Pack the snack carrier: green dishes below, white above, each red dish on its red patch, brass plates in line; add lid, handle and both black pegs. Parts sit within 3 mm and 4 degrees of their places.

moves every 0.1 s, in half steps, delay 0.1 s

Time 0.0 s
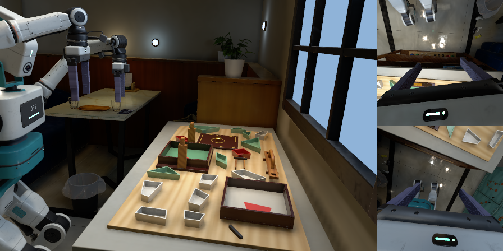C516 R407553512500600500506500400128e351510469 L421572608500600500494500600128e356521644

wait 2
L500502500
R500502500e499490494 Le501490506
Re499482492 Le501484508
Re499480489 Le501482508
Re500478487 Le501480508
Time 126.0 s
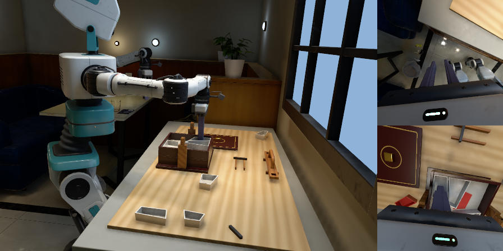C516 R519609572501600500485500401000e491542502 L440587690500600500540500408028e373543716

R492454471500520500500
R486462449502534501500
R479466423502552501500
R471466404500566500500
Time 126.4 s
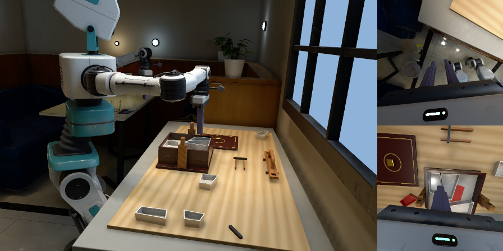C516 R517599566501600501471501404000e489538496 L440587690500600500540500408028e373543716

R468464394499572502500
R468466394500574503500
R468468394500574503500
R468472391499574502500
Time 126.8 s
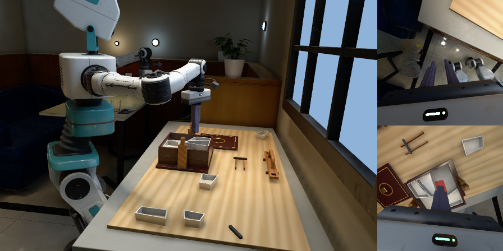C516 R510591544501600501426501433000e476538477 L440587690500600500540500408028e373543716

R468488391499574502500
R467506393499574502500
R469524393499574502500
R469532393499574502500e402516457
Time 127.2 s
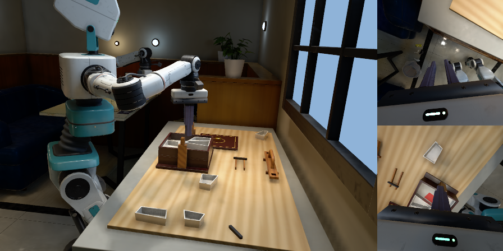C516 R503589520501600501401501483000e457540462 L440587690500600500540500408028e373543716

R468536391499574502500e401520464 Le501504498
R469536393500574500500e401520474
R468534394500574500500
R468536394499574502500
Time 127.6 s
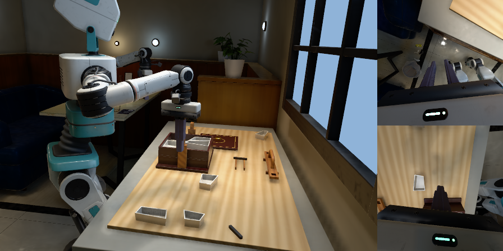C516 R496596496501600501408500540000e435544454 L440587690501600500540500408028e373543716

R469536393499574502500
R469534393500574500500e427506499
R468534391498574499500e439514503
R468536394497572500500e446508504
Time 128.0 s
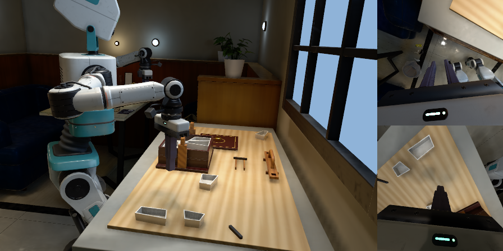C516 R489604472500600501445499583000e417545453 L440587690500600500540500408028e373543716

R470534398499570502500e464504505
R472530405500564500500e471508505
R477528422498552499500
R483528441497540500500
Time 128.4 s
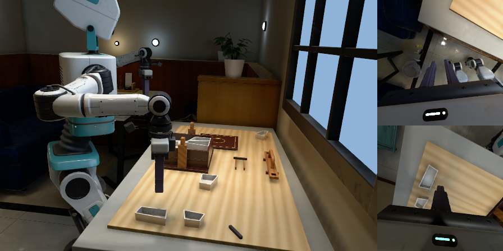C516 R482611450500600501495499600000e407547454 L440587690500600500540500408028e373543716

R490524464497526500500
R495522481498512499500
R498512493498504499500
R501504498
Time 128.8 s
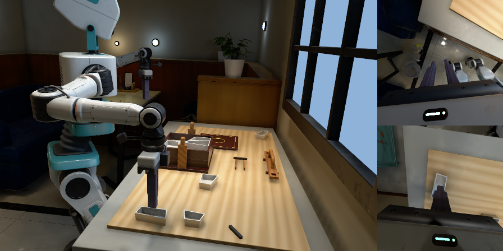C516 R479617441500600500517500599000e405547454 L440587690500600500540500408028e373543716

hold
hold
hold
R502510501502500501500
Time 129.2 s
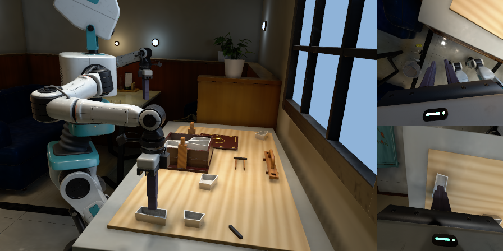C516 R480618440501600500517500599000e405547454 L440587690500600500540500408028e373543716

R502520501
R502524501
R501524498e503510500
R500520500e503510500
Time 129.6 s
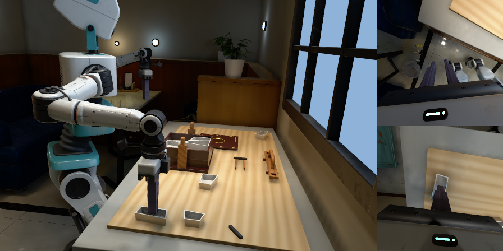C516 R480622441500600500517500599000e406548454 L440587690500600500540500408028e373543716

R500516500500500500523e503506500
R500510500e503500500
Re500500500
R500502500
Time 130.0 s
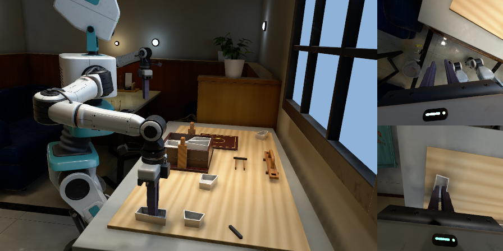C516 R480625440500600500517500599012e407549454 L440587690501600500540500408028e373543716

hold
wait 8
R502486501500498500500
R502472504
R501462511500492500500
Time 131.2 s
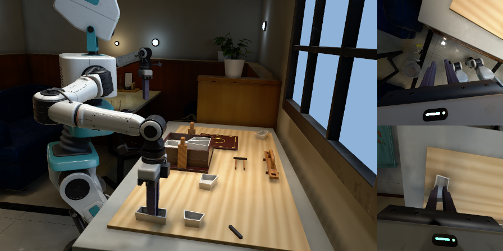C516 R480624441500600501517500599015e407549454 L440587690500600500540500408028e373543716

R500460523500484500500e494496501
R504462551500466500500e497496500
R508464577500448500500e503498500
R511464597500434500500
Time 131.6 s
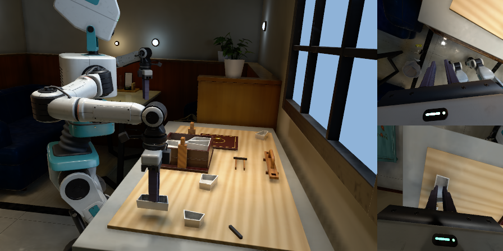C516 R480616447500600500502500600015e406547454 L440587690500600500540500408028e373543716

R511462607500428500500
R510462611500426500500e526494495
R510462611502426501500e542498495
R511462613502426501500e556498496
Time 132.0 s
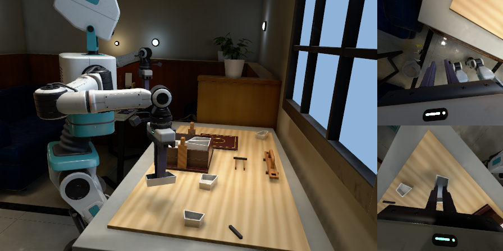C516 R483607469500600499451501587015e409546453 L440587690500600500540500408028e373543716

R511462613502426501500e568496497
R511462613503424500500e577494502
R510462611502426501500e589494506
R511460610502426501500
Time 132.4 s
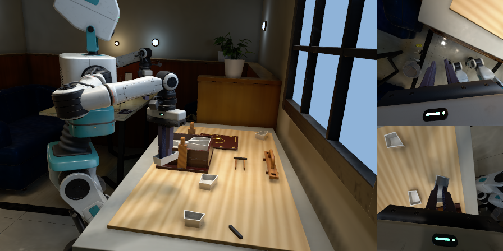C516 R485599494500600499411501546015e424545453 L440587690500600500540500408028e373543716

R511462610502426501500
R510462611503426500500
R511466613503426500500
R510474611500426500500
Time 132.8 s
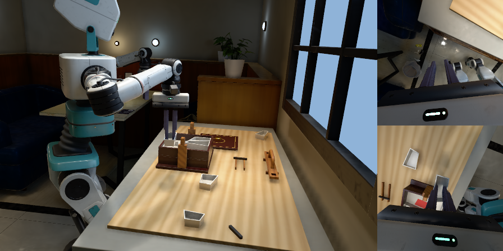C516 R487590519500600500400500491015e447541458 L440587690500600500540500408028e373543716

R510488611500426500500
R510514611502426501500e592482571
R511536610503428500500e581488575
R511544603501432498500e571494575
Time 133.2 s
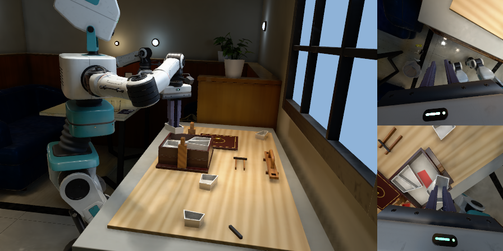C516 R490588543500600499422500438015e471537473 L440587690500600500540500408028e373543716

R508546590501438498500
R507542569503454500500
R504536546503470500500
R503530525501484498500
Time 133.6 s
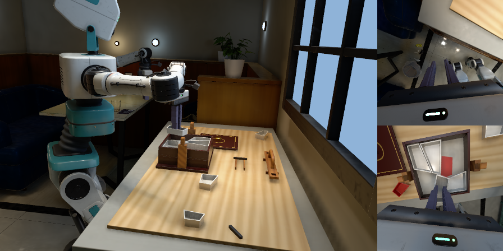C516 R491598563500600500457500410015e485538489 L440587690500600500540500408028e373543716

R501524511500492500500
R502512504
hold
hold
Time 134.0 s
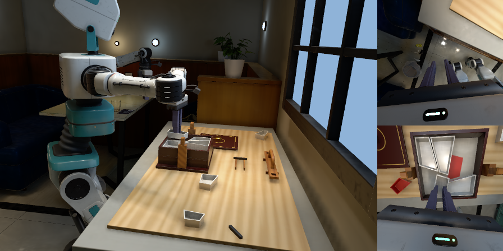C516 R492603567500600500465500406015e487539492 L440587690500600500540500408028e373543716

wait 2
R501500498
R503504500501500498500
R503510500
R501512498
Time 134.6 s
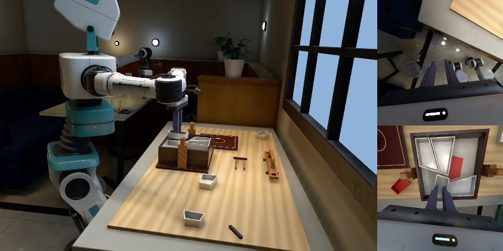C516 R492604567501600500465501406015e486540491 L440587690500600500540500408028e373543716

R500512500
R500512500
R500512500
R500512500
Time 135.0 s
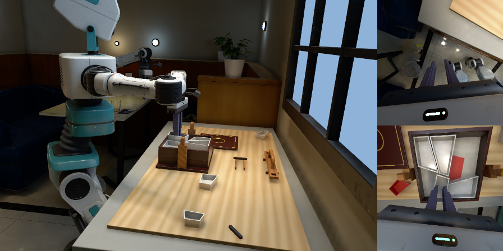C516 R492606567501600501465501406015e486541491 L440587690500600500540500408028e373543716

R500514500
R500516500
R500516500
R500514500
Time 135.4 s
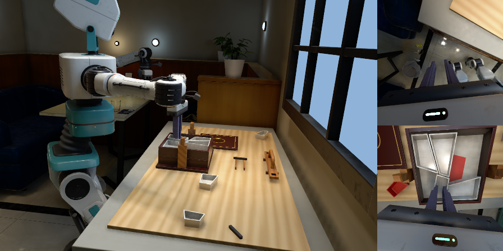C516 R492610567501600500465501406015e486542491 L440587690500600500540500408028e373543716

R500512500500500500492
R500508500
R500504500
R500502500500500500497
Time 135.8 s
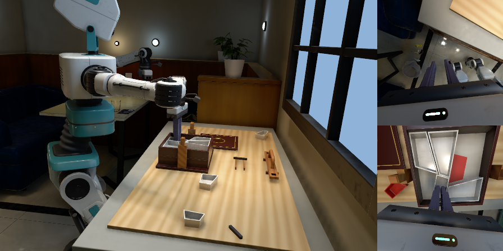C516 R492612566501600500465501406004e486543491 L440587690500600500540500408028e373543716

R500502500500500500503
hold
hold
hold
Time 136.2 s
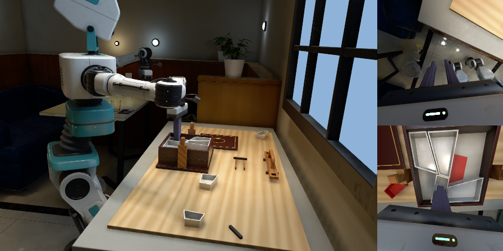C516 R492612566501600500465501406001e486543491 L440587690500600500540500408028e373543716

hold
hold
R500482500500500500495
R500466503
R501456511500504500500
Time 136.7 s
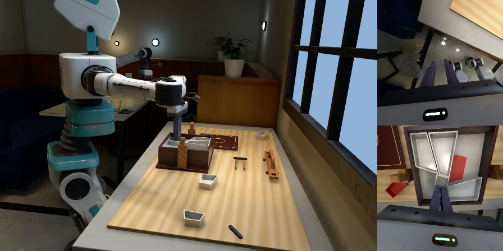C516 R492610567501600501465501406004e486543491 L440587690500600500540500408028e373543716

R503456522500512500500
R508466555500526500500
R511480587499538502500e538484585
R512496608499546502500
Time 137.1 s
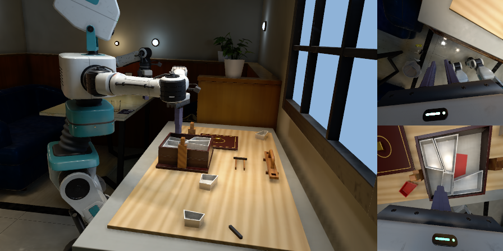C516 R493602575501600501452501412000e490540497 L440587689500600500540500408028e373543716

R514512615500552500500
R515536611503550500500
R513556601503544500500
R509558580500536500500
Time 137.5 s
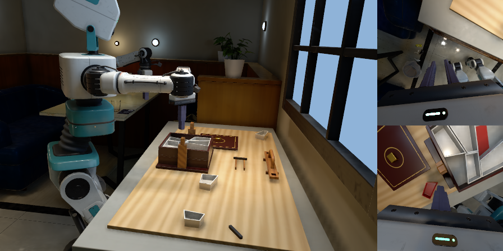C516 R497606600500600500423500436000e496540522 L440587690500600500540500408028e373543716

R507550559501528498500
R507540536504516498500
R504532518503508500500
R502518507
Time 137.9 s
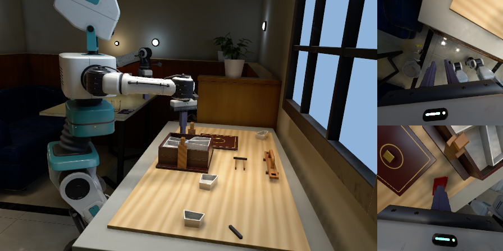C516 R498616611500600500413500450000e497545536 L440587690500600500540500408028e373543716

hold
hold
hold
hold
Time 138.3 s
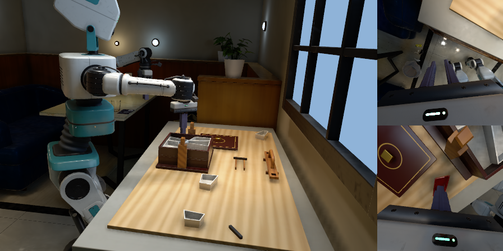C516 R498618612500600500413500451000e496546536 L440587690500600500540500408028e373543716

R502510501
R500520503498498499500
R499526502
R500526500
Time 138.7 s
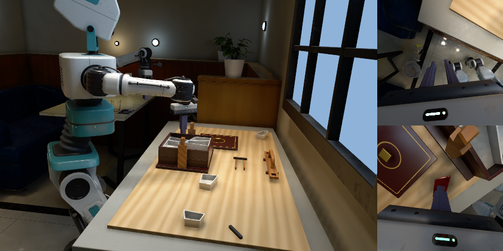C516 R498620612500600500413500450000e496547537 L440587690500600500540500408028e373543716

R501522498
R500516500500500500527
R500508500
R500504500
